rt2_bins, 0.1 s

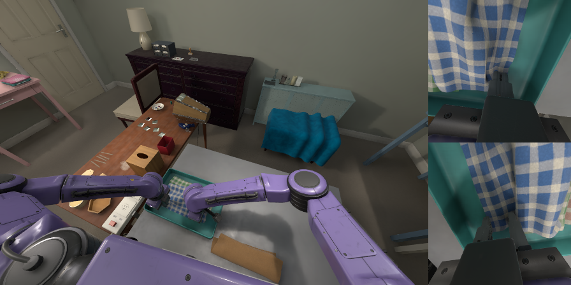R 290 120 28, 0 -1 -100, 99 -13 0, 32. L 300 306 18, 0 0 -100, -99 13 0, 2. Base. Camera 126 18 729, 64 15 -75, 23 -97 0

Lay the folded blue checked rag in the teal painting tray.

0 129 129 128 128 128 128 169 128 128 128 128 128 128 241 128 128 128
